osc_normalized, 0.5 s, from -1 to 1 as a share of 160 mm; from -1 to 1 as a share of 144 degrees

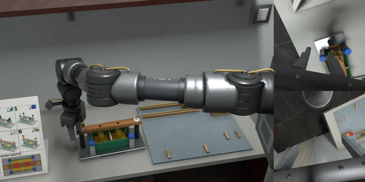R 381 -62 451, 0 0 -100, 0 100 0, 110. L 294 780 135, 1 0 -100, 95 -30 1, 44. Base. Camera -713 527 1066, 81 2 -59, 1 -100 -1

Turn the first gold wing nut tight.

[0.000, 0.000, 0.000, 0.000, 0.000, 0.000, -1.00, 0.176, 0.037, -0.006, 0.000, 0.001, 0.092, 0.21, 0.000, 0.000, 0.000]
